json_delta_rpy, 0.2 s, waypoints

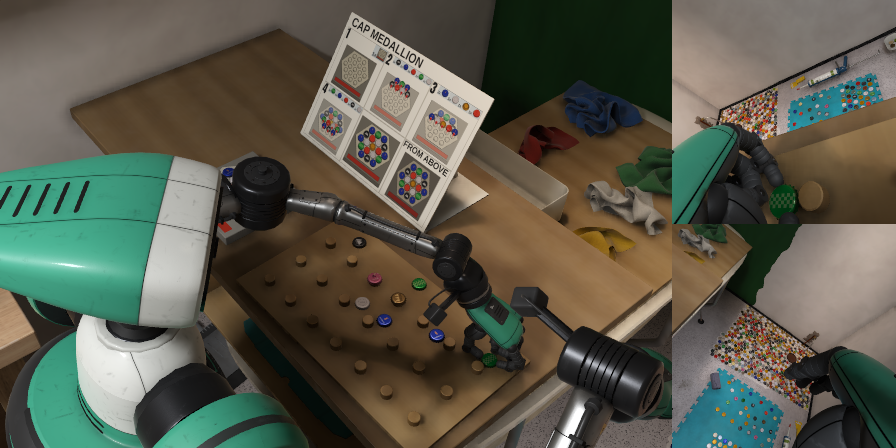R 409 -422 1225, 0 0 -100, 100 0 0, 96, tips 15 -12 123, 21 106 124, 4 106 125, -13 107 122, -28 104 102. L 569 -141 865, -1 2 -100, -42 91 2, 13, tips 17 -26 106, 18 -65 107, 7 -44 71, -10 -40 63, -21 -39 57. Base. Camera -70 -586 1914, 41 58 -70, 82 -57 0

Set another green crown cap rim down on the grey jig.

{"right": {"position": {"x": -0.2, "y": 0.1, "z": 0.1}}, "left": {"position": {"x": 0.2, "y": -0.1, "z": 6.2}, "grip": 0.00, "thumb": {"thumb_x": -0.2, "thumb_y": -2.1, "thumb_z": -1.0}, "index": {"index_x": 0.5, "index_y": 4.6, "index_z": -0.9}, "middle": {"middle_x": 0.0, "middle_y": 0.0, "middle_z": -1.9}, "ring": {"ring_x": 0.0, "ring_y": -0.1, "ring_z": -1.9}, "little": {"little_x": 0.2, "little_y": -0.1, "little_z": -1.4}}, "base": {"forward": 0.1, "left": 0.1, "turn_left": 0.0}}
